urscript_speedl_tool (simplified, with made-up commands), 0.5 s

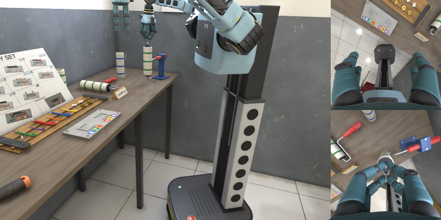R -105 157 1478, -5 100 8, 77 -1 64, 0, tips 19 -7 131, 19 7 132, -19 8 130, -19 -7 131. L -169 66 940, 0 100 0, -20 0 98, 112, tips 19 66 131, 19 -66 131, -19 -66 131, -19 66 131. Base. Camera 1260, 1 40 91, 100 -3 0

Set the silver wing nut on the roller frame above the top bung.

right: speedl(in_tool([-0.004, 0.000, 0.028, 0.00, 0.00, 0.00]), a=5)
right: rq_move(255)
right: set_thumb([0.000, 0.000, 0.000])
right: set_index([0.000, 0.000, 0.000])
right: set_middle([0.000, 0.000, 0.000])
right: set_ring([0.000, 0.000, 0.000])
left: speedl(in_tool([0.000, 0.000, 0.000, 0.00, 0.00, 0.00]), a=5)
left: rq_move(0)
left: set_thumb([0.000, 0.000, 0.000])
left: set_index([0.000, 0.000, 0.000])
left: set_middle([0.000, 0.000, 0.000])
left: set_ring([0.000, 0.000, 0.000])
set_base([0.000, 0.000, 0.000])
